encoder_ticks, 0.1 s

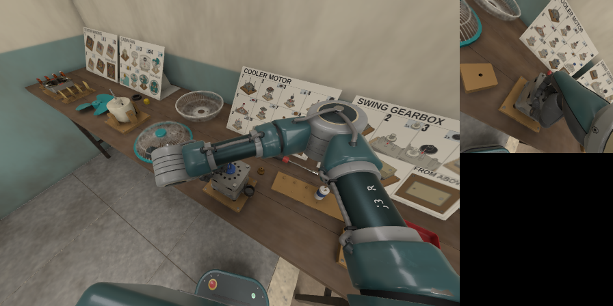R joints 91 -3 -99 111 60 -113 126, 401 128 114, 4 -12 -99, 95 -30 7, 0, tips 18 36 105, 18 57 109, 7 45 63, -10 43 56, -22 42 51. Torso joints 646. Base. Camera 130 16 564, 63 13 -76, 20 -98 0
3085,2016,926,3316,2726,767,3487,0,18,36,105,18,57,109,7,45,63,-10,43,56,-22,42,51,646,0,0,2048

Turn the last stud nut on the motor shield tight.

3154,2097,883,3405,2680,977,3261,3,18,33,106,18,59,109,7,44,63,-10,43,56,-21,42,50,646,0,0,2048
